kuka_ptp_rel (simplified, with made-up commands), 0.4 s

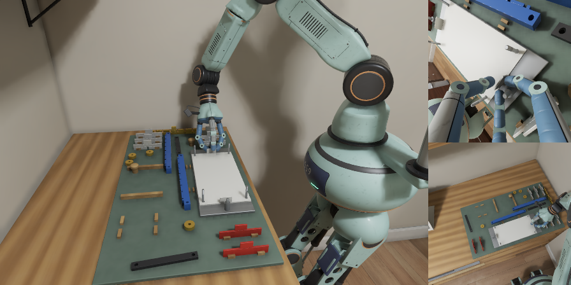R joints 33 41 105 37 58 28, 396 -127 900, -2 58 -82, 0 -82 -58, 20, tips 0 -18 146, 16 9 147, -15 9 147. Torso joints 308. Base. Camera 524 690 1353, -14 -87 -47, -99 15 2

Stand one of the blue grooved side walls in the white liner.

PTP_REL {A1 -0.02, A2 -2.19, A3 0.37, A4 -0.67, A5 1.44, A6 1.30}
GRIP(25.2)
SET_thumb({thumb_x 0.0, thumb_y -4.6, thumb_z 0.6})
SET_index({index_x 4.3, index_y 2.2, index_z 0.0})
SET_middle({middle_x -3.6, middle_y 1.6, middle_z -0.1})
